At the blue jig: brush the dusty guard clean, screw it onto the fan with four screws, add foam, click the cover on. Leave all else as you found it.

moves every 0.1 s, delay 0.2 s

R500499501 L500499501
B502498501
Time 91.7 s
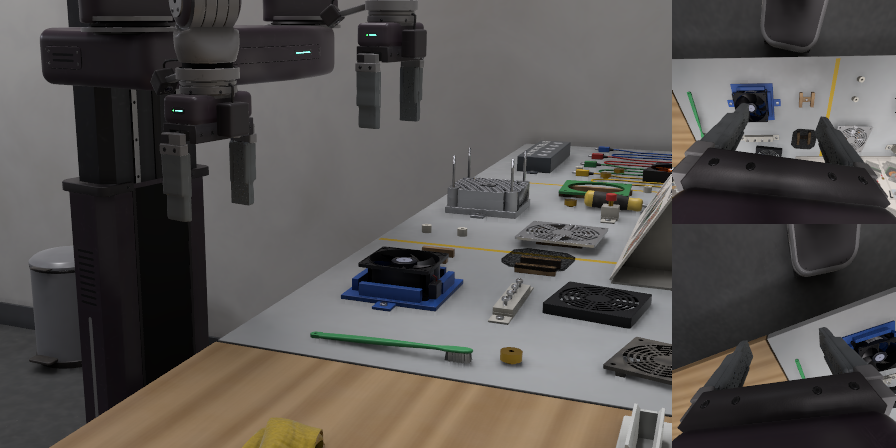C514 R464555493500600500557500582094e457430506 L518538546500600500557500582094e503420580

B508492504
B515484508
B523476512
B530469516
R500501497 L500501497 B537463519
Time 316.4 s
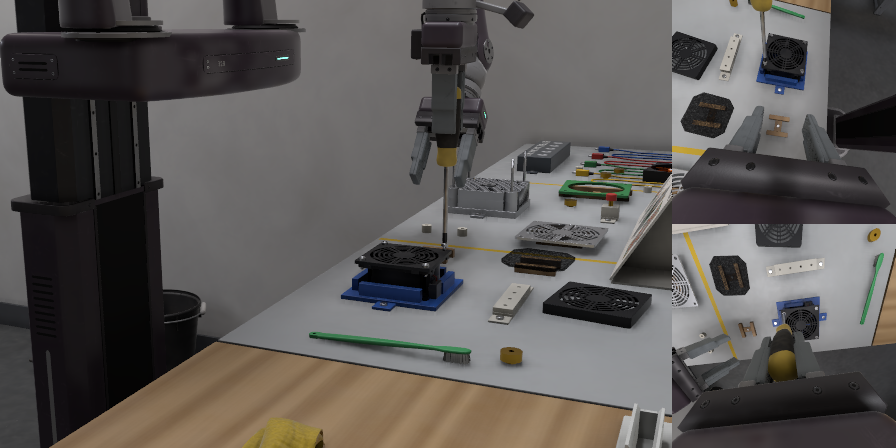C514 R535536525500600500454500411030e488428522 L535560559474574438408500539055e531450598

R499502500500558500500
R499502500500558500500
R499502500500559500500
R499502500500559500500
R499502500500559500500
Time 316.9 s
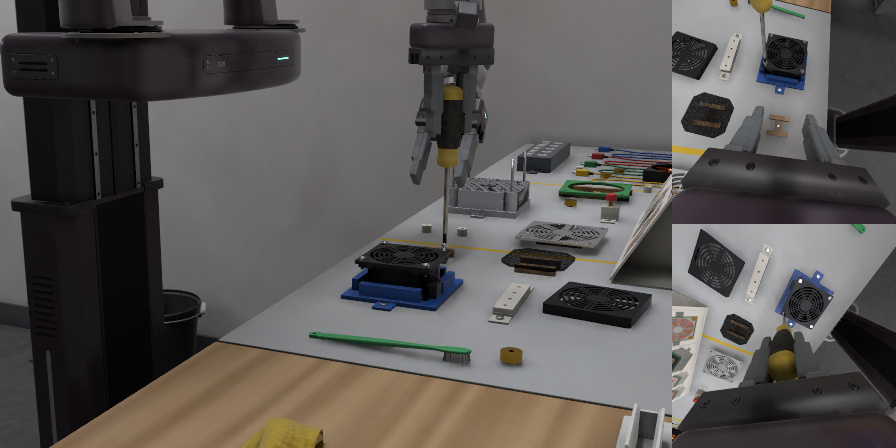C514 R535537525500600500400500497030e488428522 L535560559474574438408500539055e531450598

R499502500500559500500
R499502499501558499500
R498502499501558499500
R499502499500559500500
R499502500500559500500
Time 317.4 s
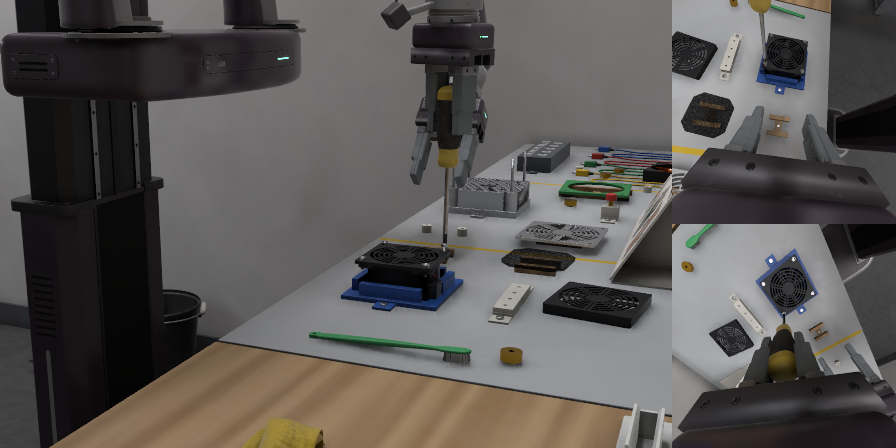C514 R535537524500600500450500586030e488428522 L535560559474574438408500539055e531450598

R498502500500559500500
R498502499500559499500
R498502499501559499500
R498502499501559499500
R498502500500559500500
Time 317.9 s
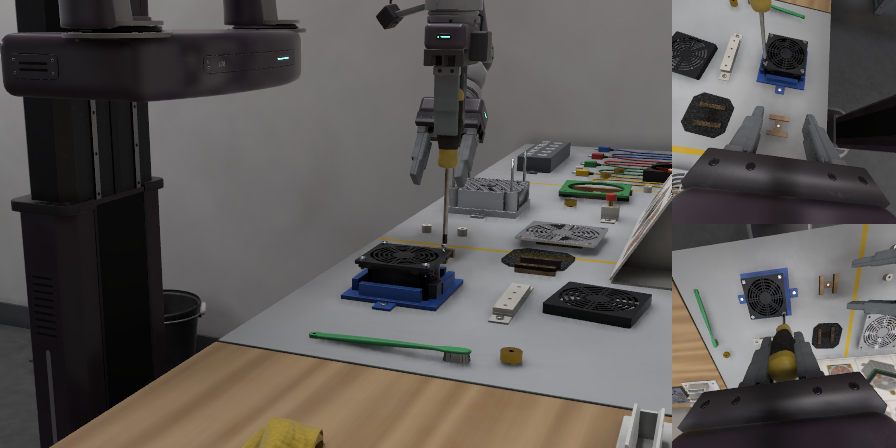C514 R535537524500600500553500585030e488428522 L535560559474574438408500539055e531450598

R498502500500559500500
R498502500500559499500
R498502500500559499500
R498502500500559499500
R498502500500558500500
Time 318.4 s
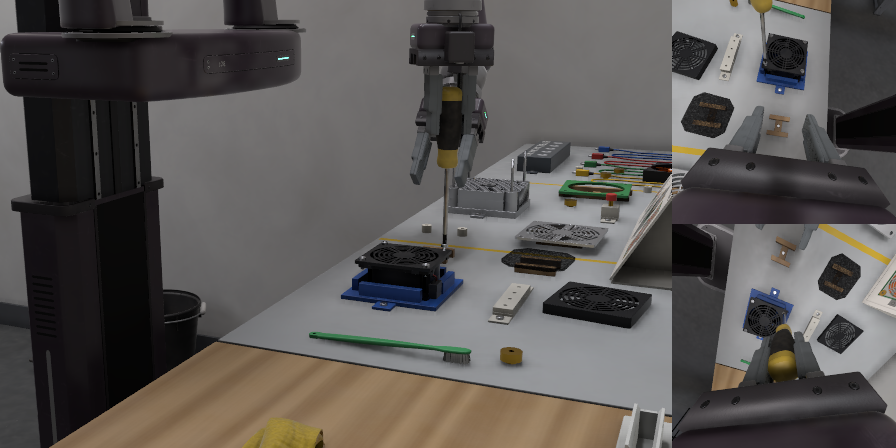C514 R535537524500600500600500493030e488428522 L535560559474574438408500539055e531450598

R498502500500558500500
R498502500500559499500
R498501500500555499500
R498500500500531500500
R498498500500506500500
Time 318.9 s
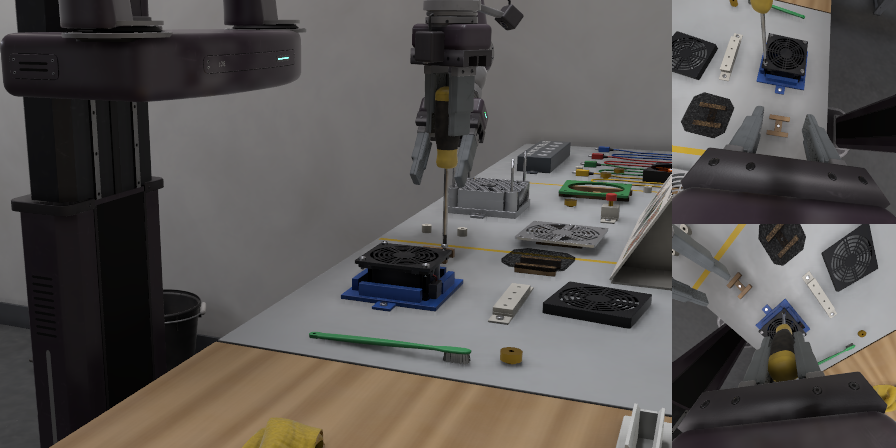C514 R535537525500600500543500410030e488428522 L535560559474574438408500539055e531450598

R498495500
R498492500500494500500
R499494499500476500500
R499497499501455500500
R500499499501445500500
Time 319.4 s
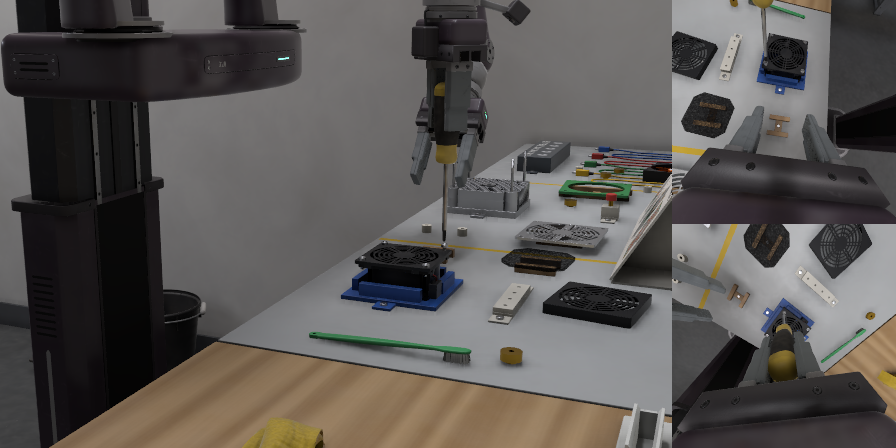C514 R535535525500600500551500414030e487427522 L535560559474574438408500539055e531450598

R500499499500443500500
R499500499500443500500
R499500500501443500500
R499499500501442500500
R499499499500442500500
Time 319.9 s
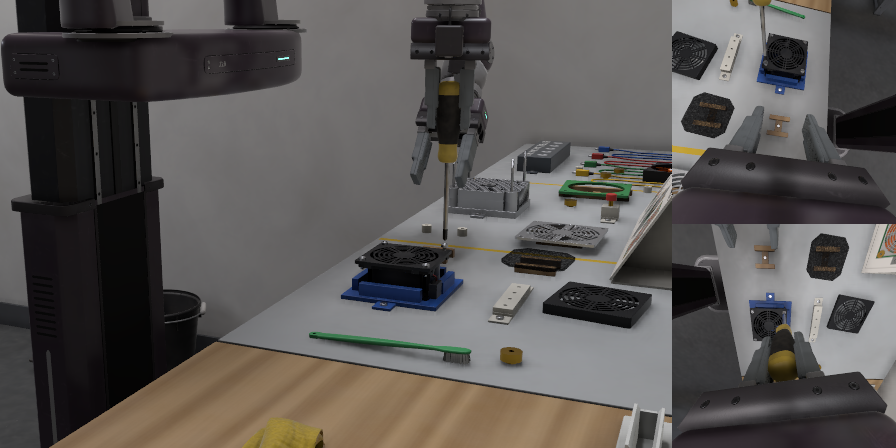C514 R535535524500600500600500501030e487427522 L535560559474574438408500539055e531450598

R499499499500442500500
R499499500500443500500
R499499500501443500500
R499500500501442500500
R499500500500442500500
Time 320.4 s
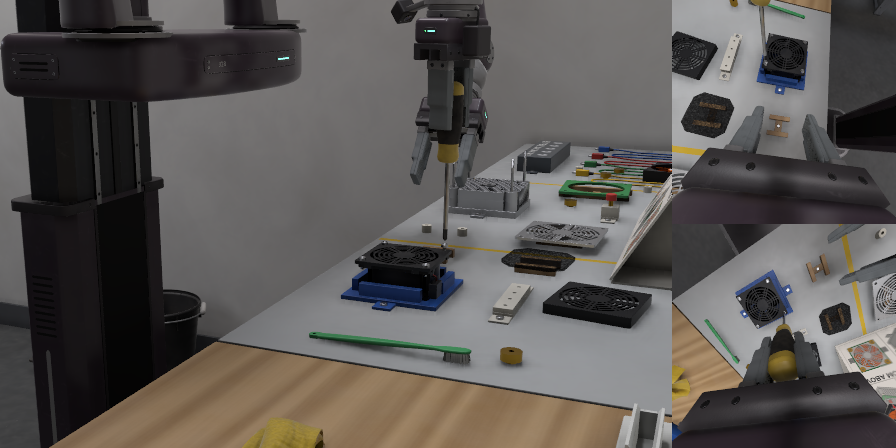C514 R535535524500600500547500588030e487427522 L535560559474574438408500539055e531450598

R499499500500443500500
R499499501500442500500
R499499501500442500500
R499499501500442500500
R499499500501443500500
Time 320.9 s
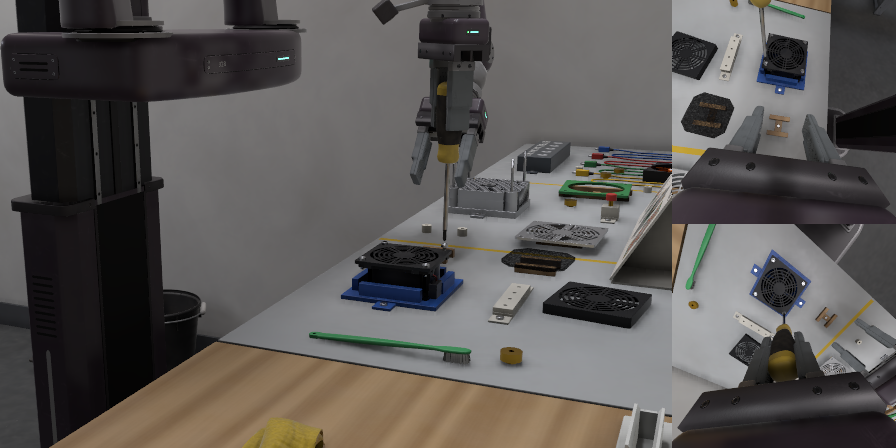C514 R535535525500600500444500583030e487428522 L535560559474574438408500539055e531450598

R498499500501443500500
R498499500500442499500
R498500500500442499500
R498500500500446500500
R498503500500466500500
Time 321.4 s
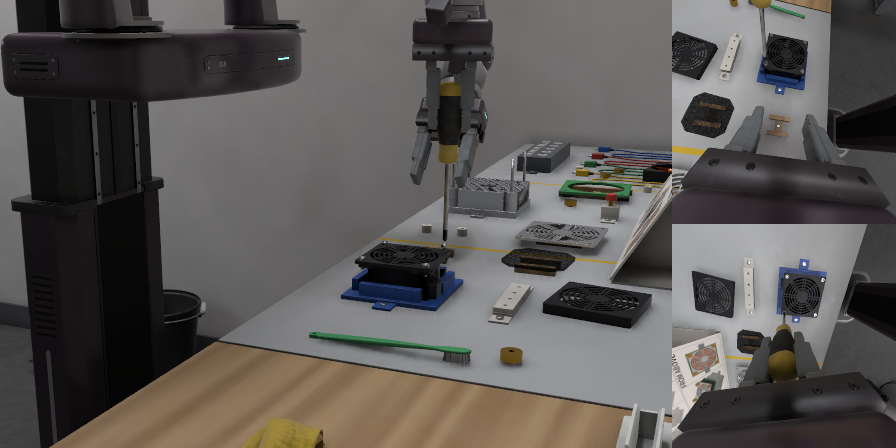C514 R535535525500600500400500491030e487428522 L535560559474574438408500539055e531450598

R499506500
R499505500
R498502500501500500500
hold
hold
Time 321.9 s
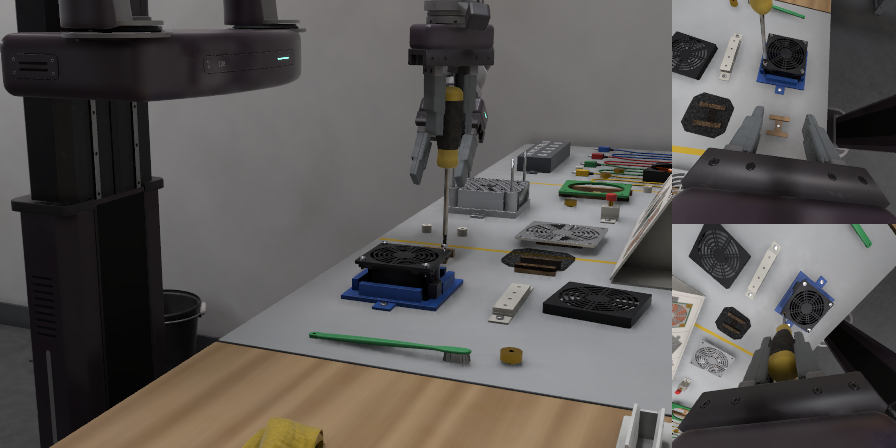C514 R535537525500600499408500462030e488428522 L535560559474574438408500539055e531450598

R499502500500525500500
R499502499500549500500
R499502499500558500500
R499502499500559500500
R499502499500560500500
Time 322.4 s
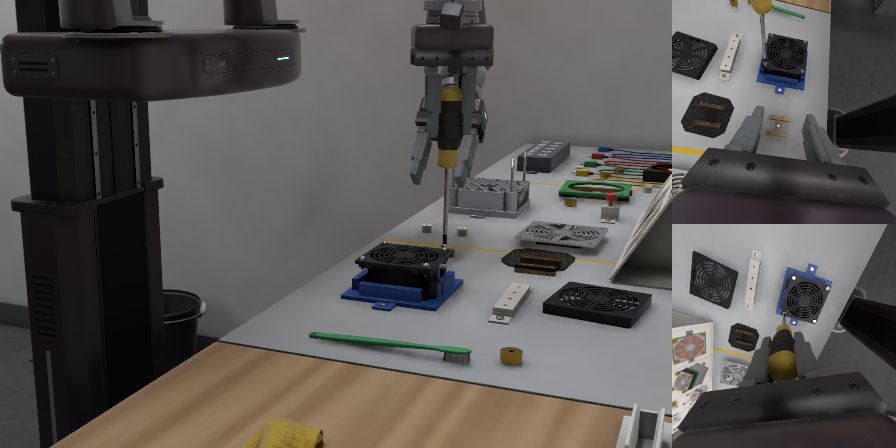C514 R535537525500600500401500516030e488429522 L535560559474574438408500539055e531450598

R499502499500560500500
R499502499500560500500
R499502499500560500500
R498502499500559499500
R498502499500560499500
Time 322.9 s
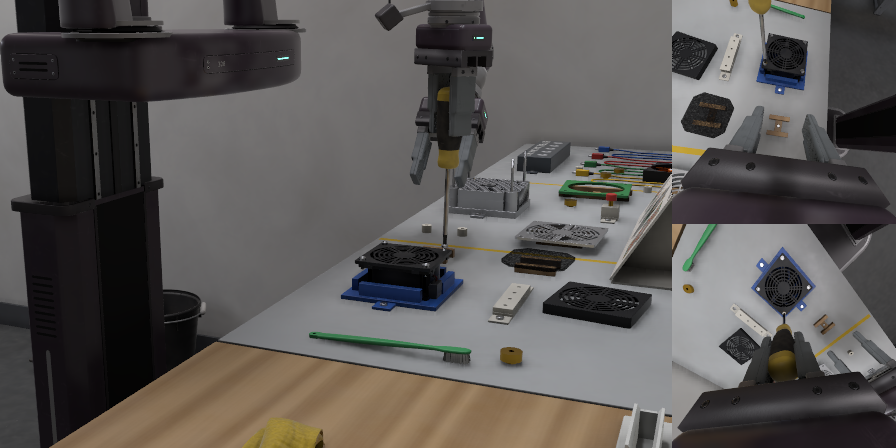C514 R536537524500600500468500595030e488429522 L535560559474574438408500539055e531450598

R498502499500560500500
R499502499500559500500
R498502499500560500500
R498502499500560499500
R498502499500560499500
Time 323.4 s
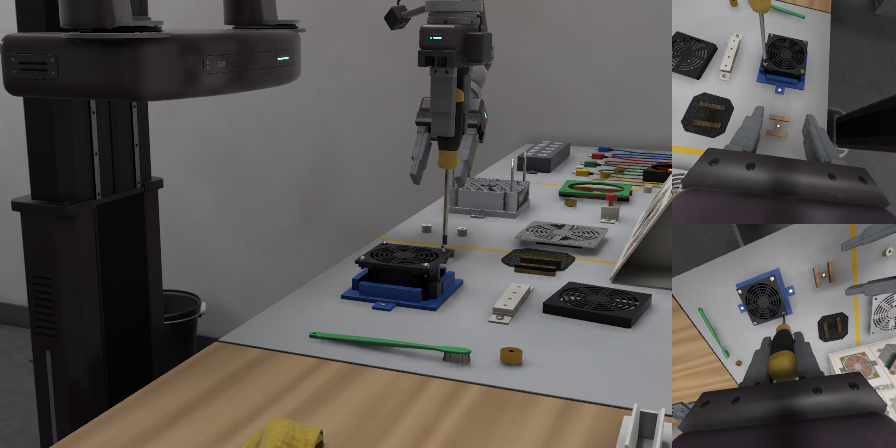C514 R535537524500600500569501572030e488429522 L535560559474574438408500539055e531450598

R498502500500559499500
R498502500500559500500
R498502500500560500500
R498502500500560499500
R498502500500560499500
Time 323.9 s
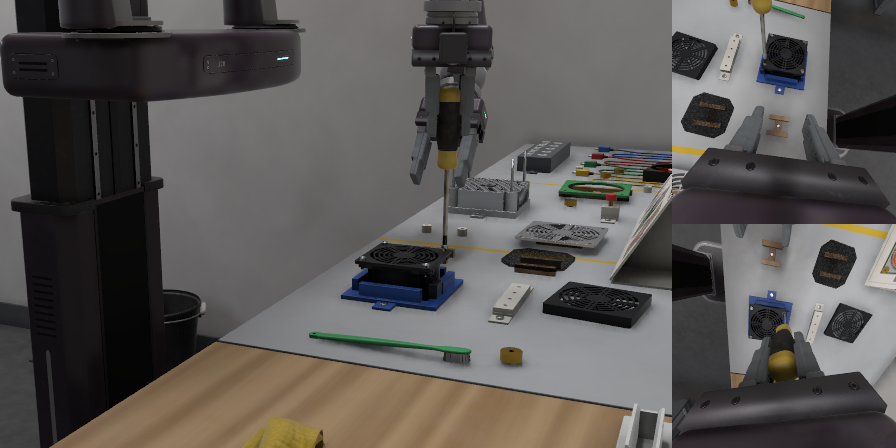C514 R535537524500600500596500472030e488429522 L535560559474574438408500539055e531450598

R499502500500560500500
R499501500500555500500
R498500500500532500500
R498497500500507499500
R498494500
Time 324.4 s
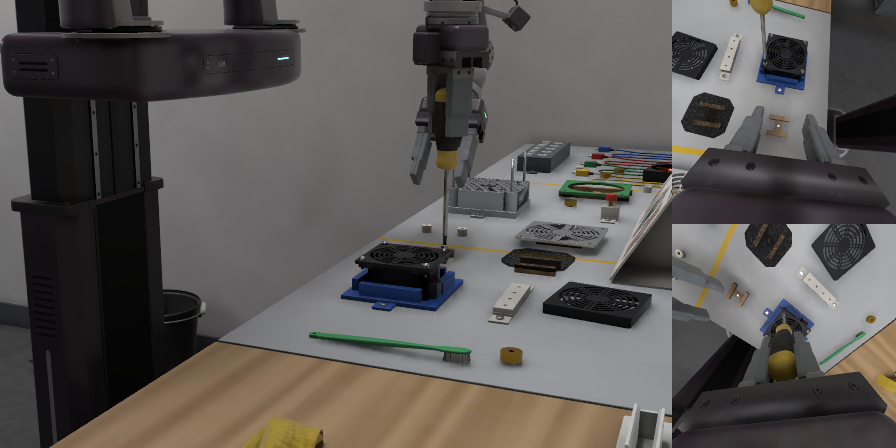C514 R535537524500600500536500407030e488429522 L535560559474574438408500539055e531450598

R499492500500495500500
R499495499500476500500
R499498499500455500500
R499499499500445500500
R499499499501443500500
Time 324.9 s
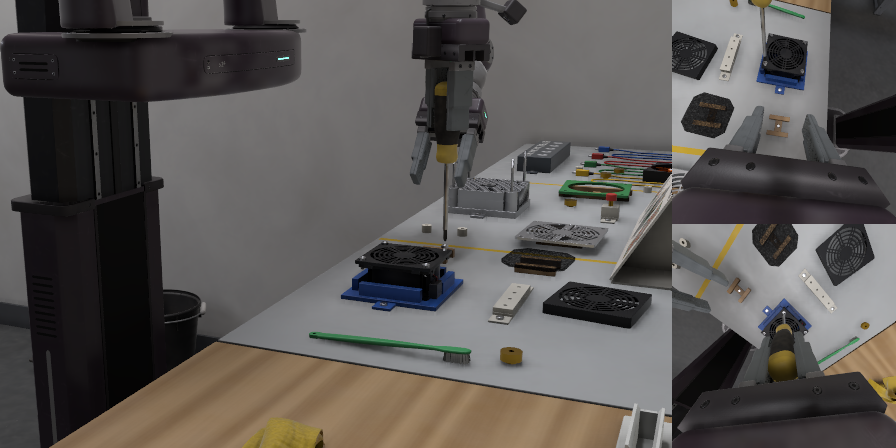C514 R535535524500600500567500426030e487427522 L535560559474574438408500539055e531450598

R500499499501442500500
R500499499500442500500
R499499499500443500500
R499499500500443500500
R499499500500443500500
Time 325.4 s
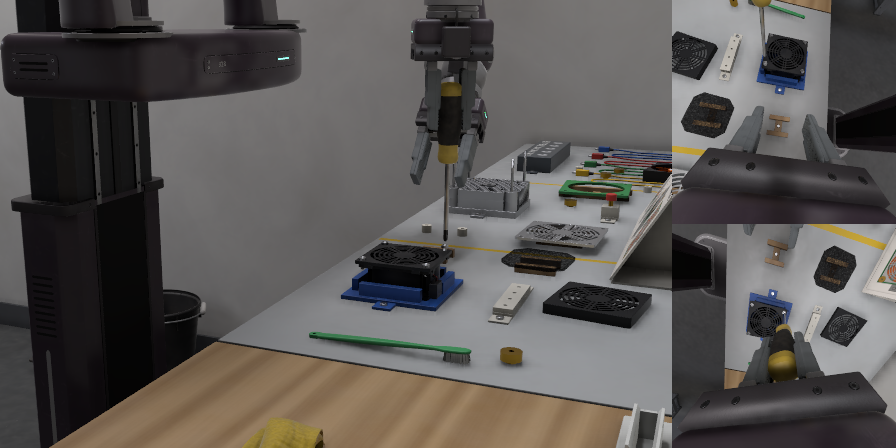C514 R535535524500600500597500523030e487428522 L535560559474574438408500539055e531450598

R500499500500442500500
R500500500501442500500
R499500500501442500500
R499499500500443500500
R499499500500442500500
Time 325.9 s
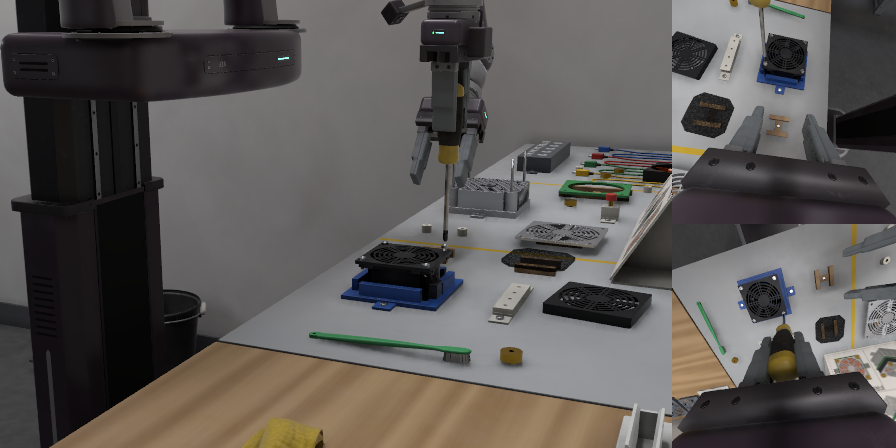C514 R535536524500600501527499596030e487428522 L535560559474574438408500539055e531450598

R499499501500442500500
R499499501500443500500
R498499500500443500500
R498499500500442500500
R498499500500442500500
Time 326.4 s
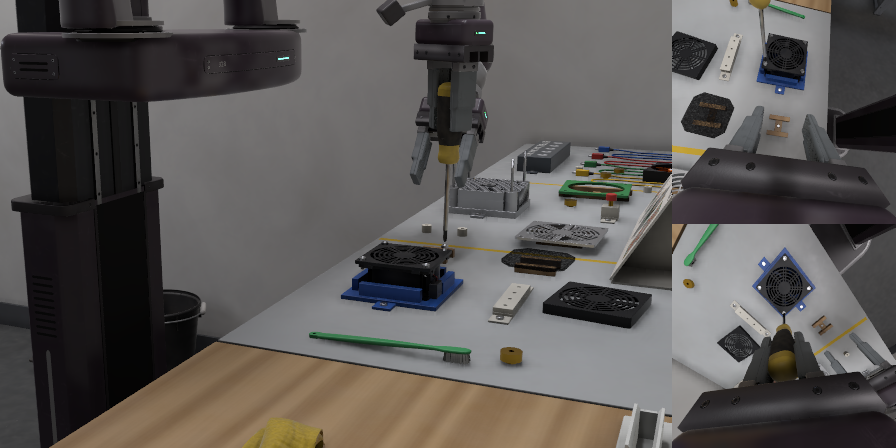C514 R536535525500600500428500570030e487428522 L535560559474574438408500539055e531450598

R498499500501442500500
R498500500501442500500
R498500500500447499500
R498503500500467499500
R499506500500487500500
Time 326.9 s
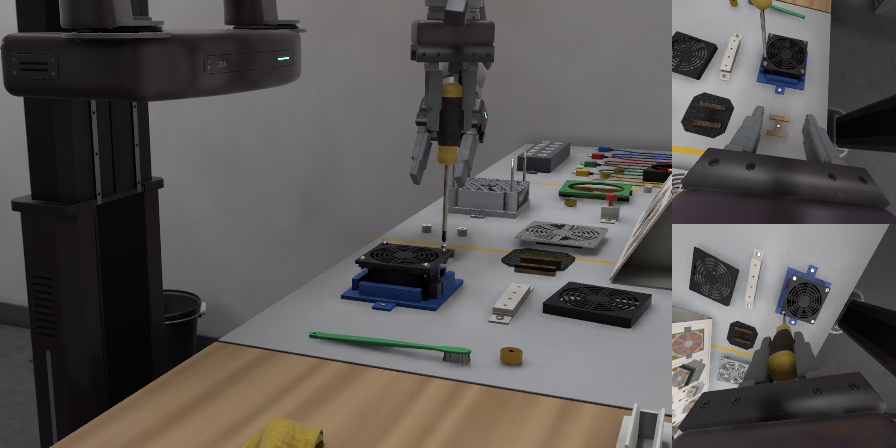C514 R535536525500600500404500472030e487428522 L535560559474574438408500539055e531450598

R499505500
hold
hold
R498502499500525500500
R499502499500549500500
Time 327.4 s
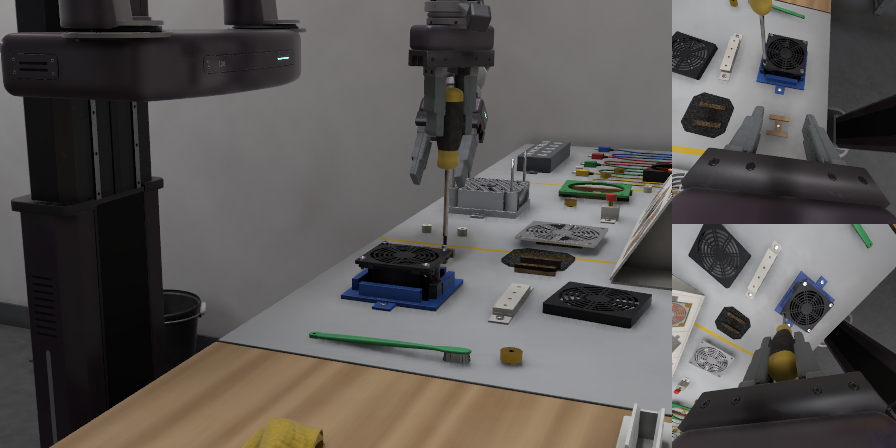C514 R535537525500600500408500461030e488429522 L535560559474574438408500539055e531450598

R499502499500558500500
R499502499500559500500
R499502499500560499500
R498502499500560500500
R499502499500560500500
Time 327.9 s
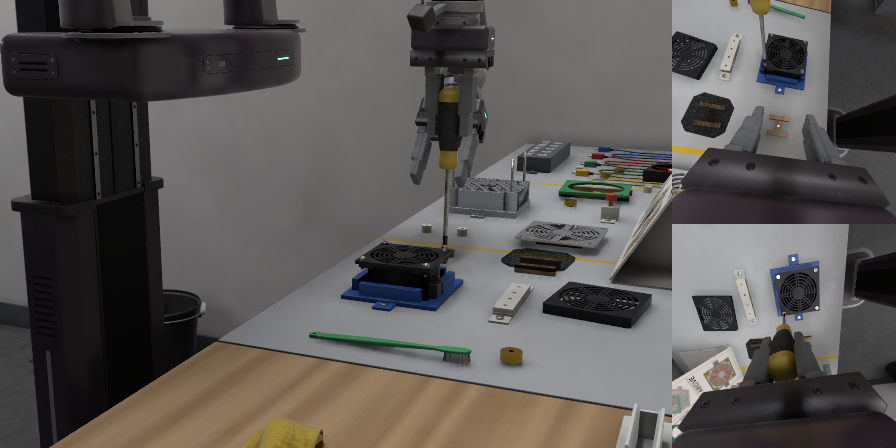C514 R536537525500600500417500556030e488429522 L535560559474574438408500539055e531450598

R499502499500560500500
R498502499500559500500
R498502499500559499500
R498502499500560499500
R498502499500560500500
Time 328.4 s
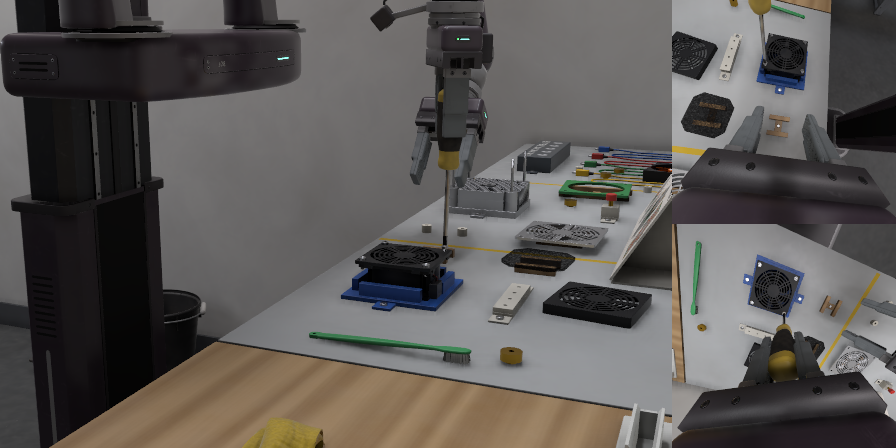C514 R535537524500600500511500599030e488429522 L535560559474574438408500539055e531450598

R498502499500560500500
R498502499500560500500
R498502499500560499500
R497502500500560499500
R498502500500560499500
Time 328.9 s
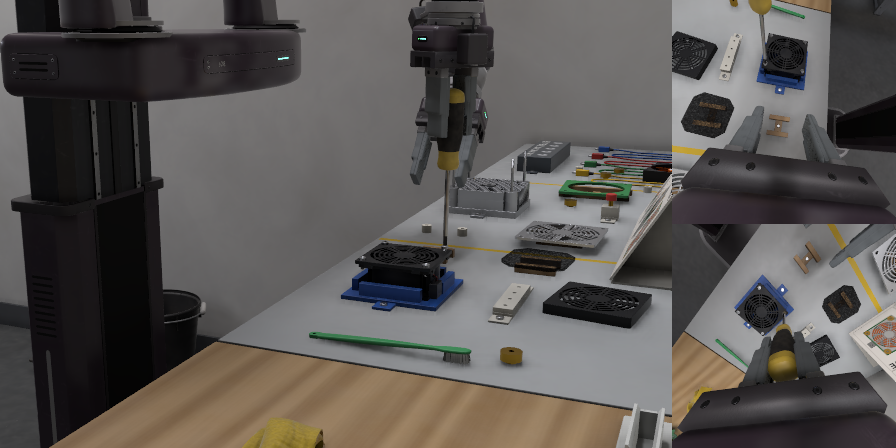C514 R535537524500600500593500537030e488429522 L535560559474574438408500539055e531450598

R498502500500559500500
R498502500500560500500
R498502500500560499500
R498502500500560499500
R498502500500555500500
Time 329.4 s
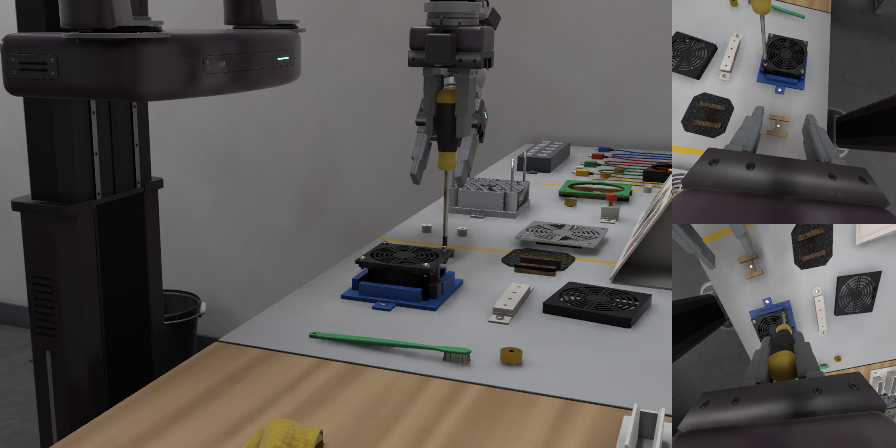C514 R535537524500600500575500434030e488429522 L535560559474574438408500539055e531450598

R499500500500532500500
R499498500500507500500
R499495500
R498492500500495499500
R498494499500476499500
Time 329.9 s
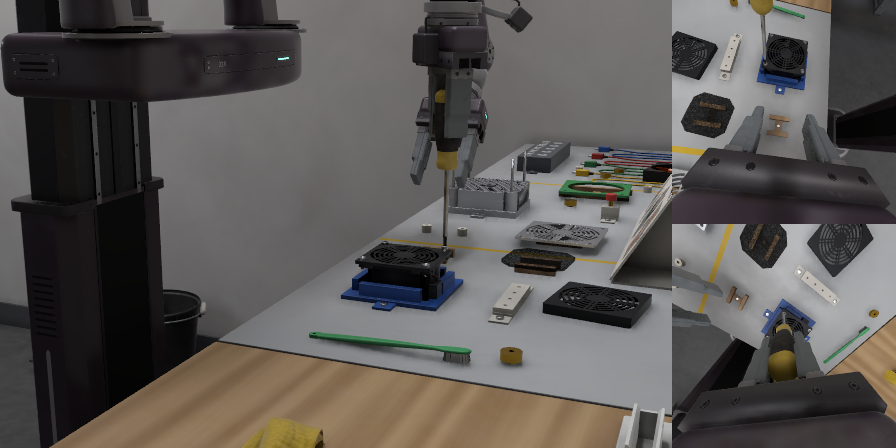C514 R535537524500600500538500407030e488428522 L535560559474574438408500539055e531450598

R499497499500455500500
R499500499500445501500
R499500499500443500500
R500499499501442500500
R499499499501442500500
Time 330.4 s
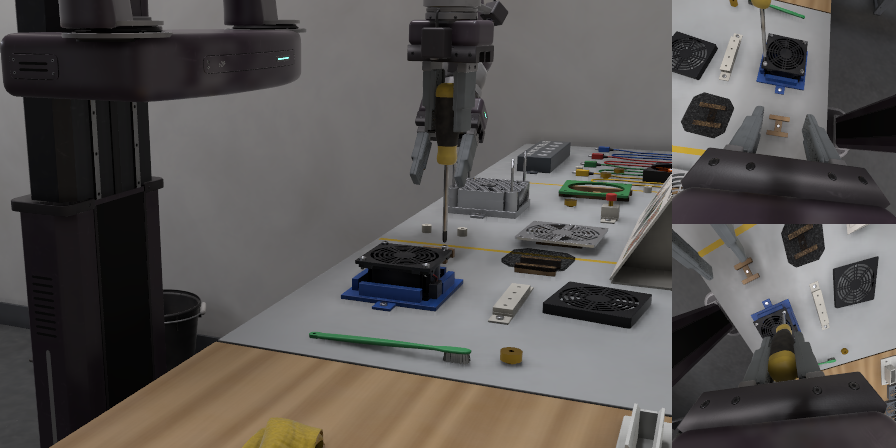C514 R535536524500600500592500460030e487428522 L535560559474574438408500539055e531450598

R499499499500443500500
R499499500500443500500
R500499500500442500500
R500499500500442500500
R499499500501442500500
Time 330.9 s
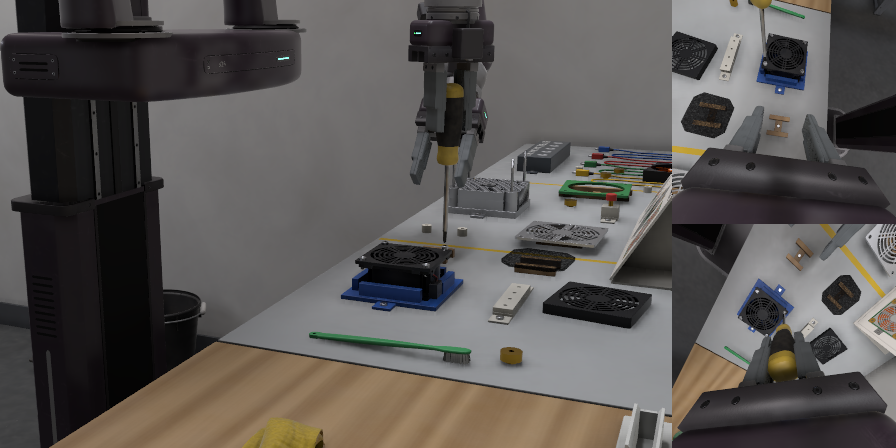C514 R535536524500600500579500561030e487428522 L535560559474574438408500539055e531450598

R499499500501443500500
R499500500500443500500
R499500500500442500500
R499499501500442500500
R499499501500442500500
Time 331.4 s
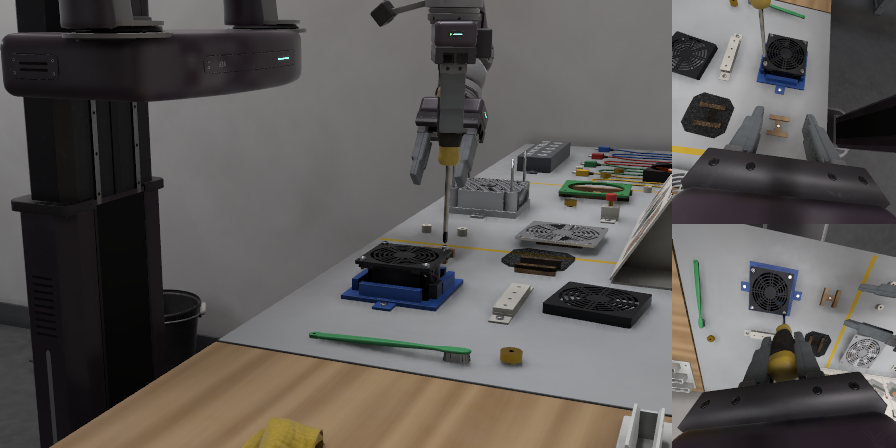C514 R536536524500600500484500599030e487428522 L535560559474574438408500539055e531450598

R498499500500443500500
R498499500500443500500
R498499500500442500500
R498499500501442500500
R498500500501442500500
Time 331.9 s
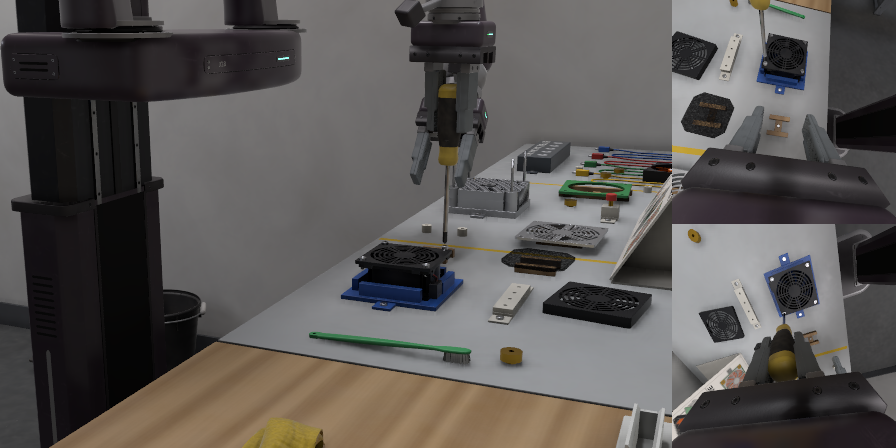C514 R535536525500600499406500534030e487428522 L535560559474574438408500539055e531450598

R498500500500446499500
R498503500500466499500
R499506500500488500500
R499505500
R499502500500500500500
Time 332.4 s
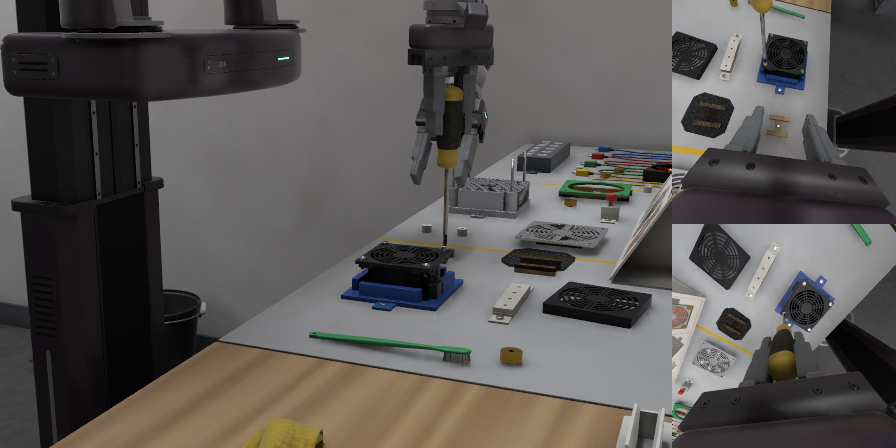C514 R535537525500600500408500462030e488429522 L535560559474574438408500539055e531450598

hold
R498502499
R498502499500504500500
R499502499500524500500
R499502500500547500500
R499502500500557499500
